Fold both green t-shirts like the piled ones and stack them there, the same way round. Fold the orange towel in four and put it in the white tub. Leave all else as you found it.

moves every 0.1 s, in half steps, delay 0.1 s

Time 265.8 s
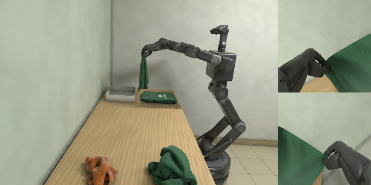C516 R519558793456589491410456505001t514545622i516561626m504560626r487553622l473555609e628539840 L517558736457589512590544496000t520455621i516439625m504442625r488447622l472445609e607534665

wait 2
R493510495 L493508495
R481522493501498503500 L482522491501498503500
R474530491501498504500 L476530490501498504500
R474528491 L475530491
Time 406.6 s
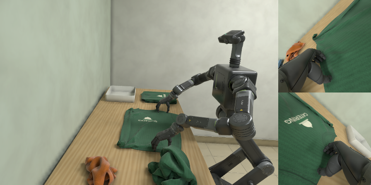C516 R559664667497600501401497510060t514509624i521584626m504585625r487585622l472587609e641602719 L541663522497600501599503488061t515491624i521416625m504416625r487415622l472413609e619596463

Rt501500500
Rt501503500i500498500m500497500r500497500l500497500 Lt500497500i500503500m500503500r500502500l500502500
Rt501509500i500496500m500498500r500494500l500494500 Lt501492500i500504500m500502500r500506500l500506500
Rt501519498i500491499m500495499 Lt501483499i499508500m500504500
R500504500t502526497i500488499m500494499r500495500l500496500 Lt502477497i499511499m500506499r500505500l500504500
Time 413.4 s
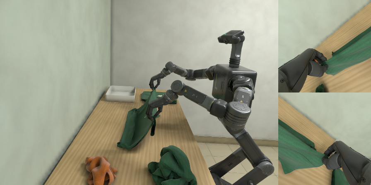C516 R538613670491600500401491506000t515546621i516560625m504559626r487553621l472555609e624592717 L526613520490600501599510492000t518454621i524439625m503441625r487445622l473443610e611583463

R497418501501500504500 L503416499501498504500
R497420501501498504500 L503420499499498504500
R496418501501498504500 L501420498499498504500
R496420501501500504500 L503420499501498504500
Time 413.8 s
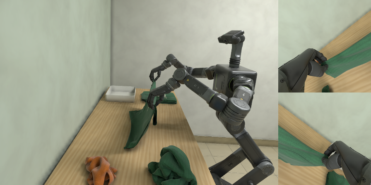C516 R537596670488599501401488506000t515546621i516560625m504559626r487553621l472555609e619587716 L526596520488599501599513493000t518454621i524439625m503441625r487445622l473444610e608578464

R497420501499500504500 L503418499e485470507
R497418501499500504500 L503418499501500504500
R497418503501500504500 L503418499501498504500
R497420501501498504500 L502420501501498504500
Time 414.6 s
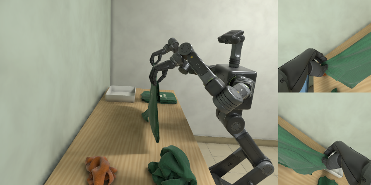C516 R536563671483598501402483505000t515546621i516560625m504559626r487553621l473554609e607574711 L527563519483598502598517495000t518454621i524439625m503441625r487445622l473444610e600567469

R530418500e506428502 L532418499
R530420500e514426503 L532420500e493478508
R528420499e513428498 L530420500e493454514
R527420501e514430496 L530422500e502442513
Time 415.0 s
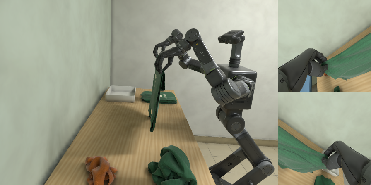C516 R542546670482598501402482505000t515546621i516560625m504559626r487553621l473554609e608560710 L533546519482598502598518495000t518453621i524439625m503440625r487445622l473444610e598559472

R528420499e517430493 L530418498e512434508
R530420500e520432492 L532420499e521432507
R526436498e516446491 L526436498e519444507
R515466499e506472494 L515466499
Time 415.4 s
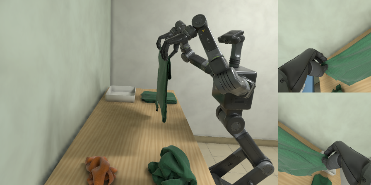C516 R547530670483598501402483505000t515546621i516560625m504559626r487553621l473554609e611546709 L539530519483598501598517495000t518454621i524439625m503440625r487445622l473444610e600546474

Re503492499
R497500501
hold
hold
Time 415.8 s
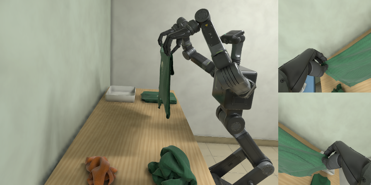C516 R548526670482598501402482505000t515546621i516560625m504559626r487553621l473554609e612542709 L541526519483598501598517495000t518454621i524439625m503441625r487445622l473444610e601542475

hold
hold
R504498501 L503496499
hold
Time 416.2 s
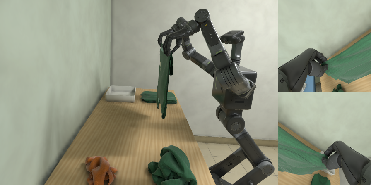C516 R548526670482598501402482505000t515546621i516560625m504559626r487553621l473554609e612542709 L541526519483598501598517495000t518454621i524439625m503440625r487445622l473444610e601542475

hold
hold
hold
B495500500
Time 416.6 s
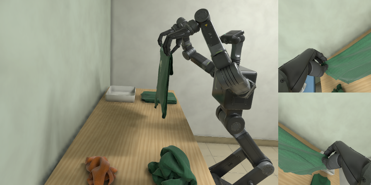C516 R548526670482598501402482505000t515546621i516560625m504559626r487553621l473554609e612542709 L541526519483598501598517495000t518454621i524439625m503440625r487445622l473444610e601542475

B485500500
B474500500
B463500499
B455500499
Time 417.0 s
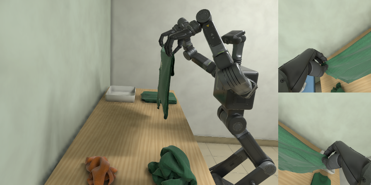C516 R553527670483599501402483505000t515546621i516560625m504559626r487553621l473554609e619542709 L545527519483599501598517495000t518454621i524439625m503440625r487445622l473444610e607542474

B448500500
B443500500
B439500499
B440500499
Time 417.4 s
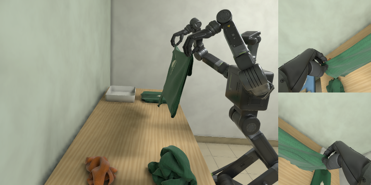C516 R577526669482598501402482505000t515546621i516560625m504559626r487553621l473554609e641542707 L569526518483598501598517495000t518453621i524439625m503440625r487445622l473444610e629542473

B441500499
B445500500
B451500500
B459500500
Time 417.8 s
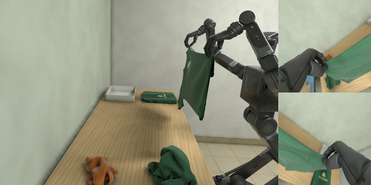C516 R601526668482598501402482505000t515546621i516560625m504559626r487553621l473554609e667542706 L592526517483598502598518494000t518453621i524439625m503440625r487445622l473444610e655542472

B467500499
B477500499
B489500500
hold
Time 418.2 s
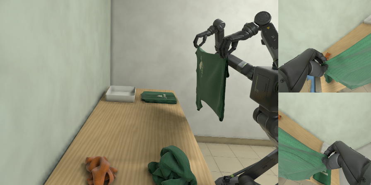C516 R619526667482598501402482505000t515546621i516560625m504559626r487553621l473554609e682543705 L611525516482598502598518494000t518453621i524439625m503441625r487445622l473444610e670542472

hold
hold
hold
L511494500
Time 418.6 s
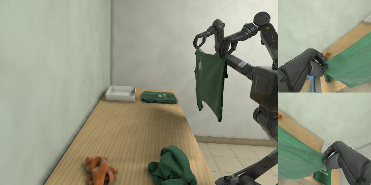C516 R617527667483598501402483505000t515546621i516560625m504559626r487553621l473554609e683543705 L609526516483599501598517494000t518454621i524439625m503441625r487445622l473444610e670542471

hold
hold
hold
hold
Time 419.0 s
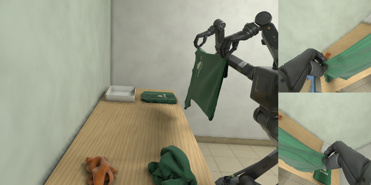C516 R619526667482598501402482505000t515546621i516560625m504559626r487553621l473554609e683542705 L611526516482598502598518494000t518453621i524439625m503440625r487445622l473444610e670542471

hold
hold
R504528499 L504528499
R504558499 L504560499
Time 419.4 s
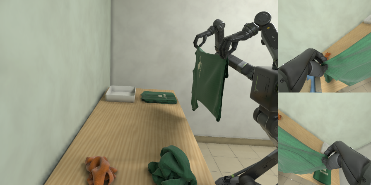C516 R618526667482598501402482505000t515546621i516560625m504559626r487553621l473554609e683542705 L610526516483598501598517494000t518454621i524439625m503441625r487445622l473444610e670542471

R503574499 L503576499
R501574498 L503574499
R502574501 L503574497
R502572501 L503572497
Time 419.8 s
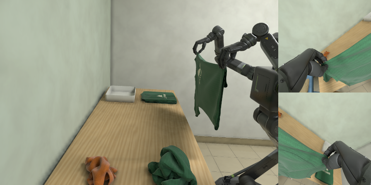C516 R618540667482598501402482505000t515546621i516560625m504559626r487553621l473554609e686551710 L610540516482598501598518494000t518453621i524439625m503440625r487445622l473444610e673551466

R502572501 L503572499
R503574499e531530521 L503574499e532532475
R501574498 L503574499
R501574498 L503574499
